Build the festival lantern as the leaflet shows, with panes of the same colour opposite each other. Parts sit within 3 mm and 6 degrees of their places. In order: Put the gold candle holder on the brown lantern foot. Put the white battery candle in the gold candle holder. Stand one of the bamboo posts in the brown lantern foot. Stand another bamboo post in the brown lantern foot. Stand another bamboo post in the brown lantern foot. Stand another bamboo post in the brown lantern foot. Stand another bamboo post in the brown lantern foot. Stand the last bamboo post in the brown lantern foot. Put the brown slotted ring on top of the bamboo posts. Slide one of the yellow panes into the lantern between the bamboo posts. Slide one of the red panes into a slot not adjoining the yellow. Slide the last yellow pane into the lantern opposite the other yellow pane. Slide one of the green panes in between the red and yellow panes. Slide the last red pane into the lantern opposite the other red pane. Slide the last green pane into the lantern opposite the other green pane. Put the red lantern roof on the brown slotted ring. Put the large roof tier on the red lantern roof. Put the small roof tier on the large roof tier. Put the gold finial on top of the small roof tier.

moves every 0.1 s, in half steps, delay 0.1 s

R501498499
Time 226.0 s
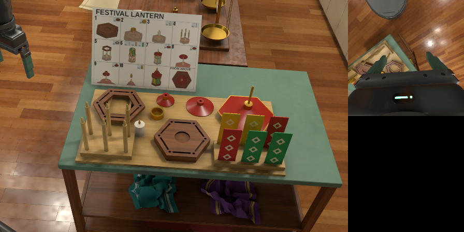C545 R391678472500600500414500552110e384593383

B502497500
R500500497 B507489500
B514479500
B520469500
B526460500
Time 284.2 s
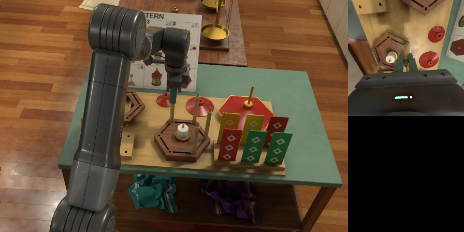C545 R506723493500600500505500600013e471612424

R499502499500500500521
hold
hold
hold
hold
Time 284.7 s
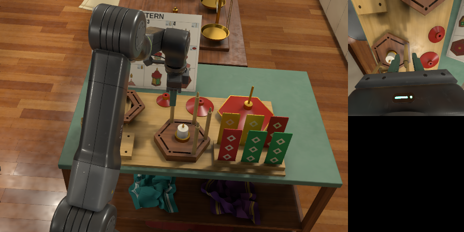C545 R506723493500600500505500600034e471613425

hold
R500488497
R500476497
R500460497
R499448499
R493442498
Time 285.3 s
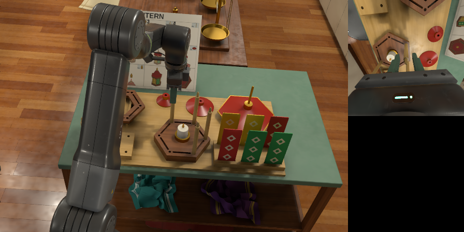C545 R506719493500600500505500600034e471611422

R485442498
R465450497
R442460495
R418476490
R405488480
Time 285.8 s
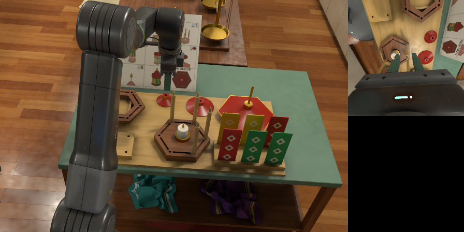C545 R499705493500600500505500600034e466606416

R400498466
R404500452
R410502438
R418502429
R422504422
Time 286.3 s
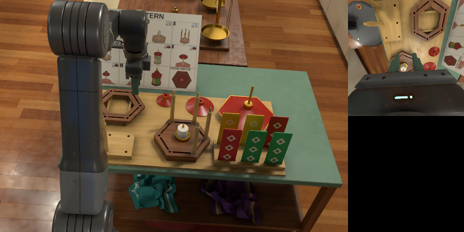C545 R474705483501600500505500600034e456600404

R428506419
R435512424
R444518434
R459522454
R475524472
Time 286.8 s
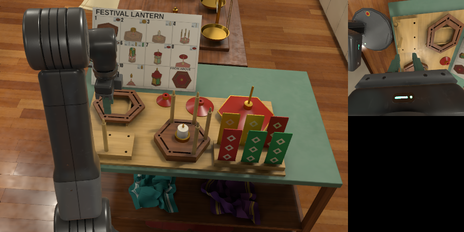C545 R455708463501600500505500600034e450594389

R490520485
R498512494
R500506497
hold
hold
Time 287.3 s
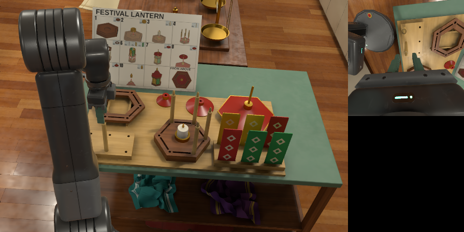C545 R452712459500600500505500600034e449594388

R500500500
hold
hold
R501512499
R503526497
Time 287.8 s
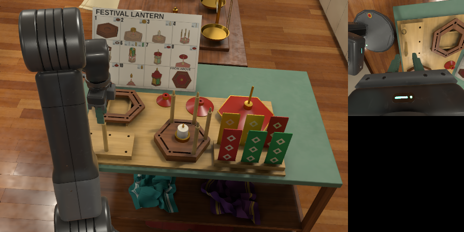C545 R452712460500600500505500600034e449594388

R503538497
R501542499
R501542499
R501534499500500500466
R501520499
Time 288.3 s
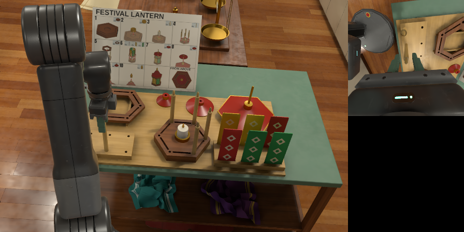C545 R452723459500600500505500600034e448596395

R501508499
R501502499
hold
hold
hold
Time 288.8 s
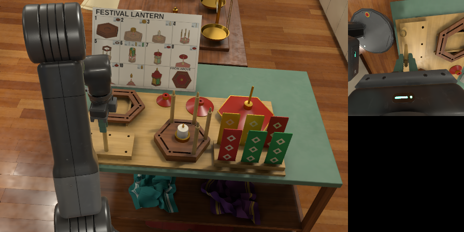C545 R452725460500600500505500600013e448597398

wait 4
R501500499
hold
hold
R501490499
R501480499
R501466499
R501456499
R509456498
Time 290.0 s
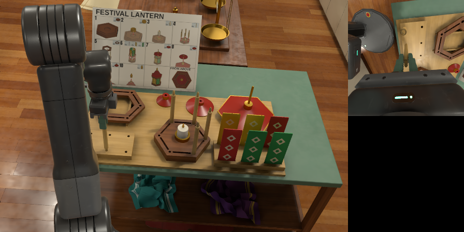C545 R452720460500600500505500600013e448596395

R520464498
R541472498
R560480498
R580486496
R594488497
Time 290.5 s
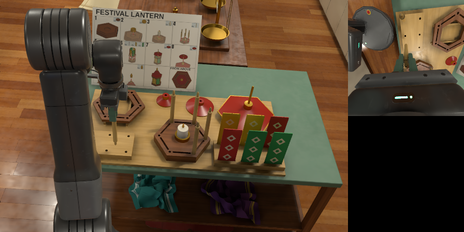C545 R462712459500600500505500600013e452594389

R601490496
R604492496
R604494496
R601498496
R591504497
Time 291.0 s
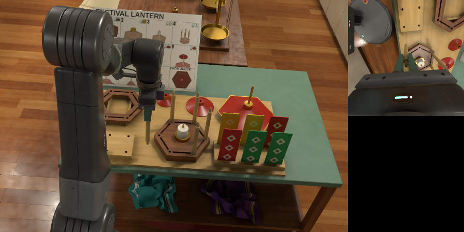C545 R489710459499600500505500600013e459595391

R578512497
R554518497
R533520498
R514516498
R504512499
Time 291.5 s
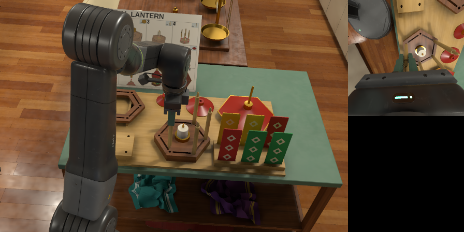C545 R505714458500600500505500600013e466597396

hold
R499502499
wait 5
R499498499
hold
hold
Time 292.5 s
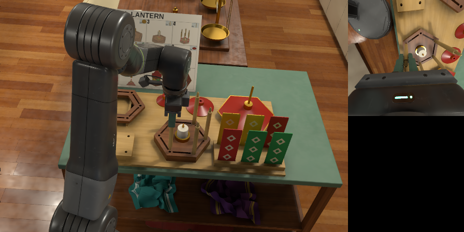C545 R505715458500600500505500600013e467598398

R499504499
R499510499
R499516499
R500520497
R500524497
R499524499
